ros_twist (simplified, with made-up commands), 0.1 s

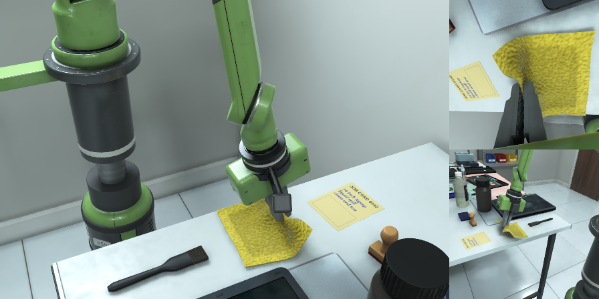R 362 192 27, -1 28 -96, -1 -96 -28, 4. Camera 822 -128 572, -72 34 -60, 42 91 1

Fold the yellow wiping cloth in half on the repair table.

twist: {linear: {x: 0.002, y: -0.056, z: 0.013}, angular: {x: 0.70, y: -0.02, z: -0.02}}
gripper: {position: 0.000}
